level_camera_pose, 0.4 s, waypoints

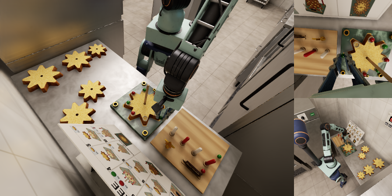R 120 518 265, 1 100 -1, -91 1 40, 15. Base. Camera 608, 9 82 56, 99 -11 0
R530630316501600499409501540015 B500500500

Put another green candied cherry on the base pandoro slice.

R515630317500600499409500541015
